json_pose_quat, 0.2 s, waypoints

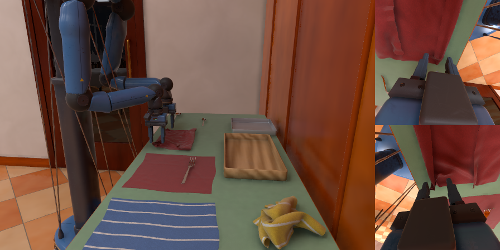R 287 -24 36, 0 0 -100, 100 1 0, 45. L 286 205 35, 1 0 -100, -100 -1 -1, 45. Base. Camera 597 -1183 468, -14 95 -29, 99 14 -1
{"right": {"position": [0.287, -0.024, 0.036], "rotation": [0.001, 0.703, 0.712, 0.000], "gripper": 0.045}, "left": {"position": [0.286, 0.205, 0.035], "rotation": [0.001, -0.711, 0.703, -0.003], "gripper": 0.045}, "base": [0.000, 0.000, 0.000]}

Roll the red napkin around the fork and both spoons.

{"right": {"position": [0.286, -0.023, 0.025]}, "left": {"position": [0.286, 0.206, 0.025], "rotation": [0.002, -0.711, 0.703, -0.003]}}
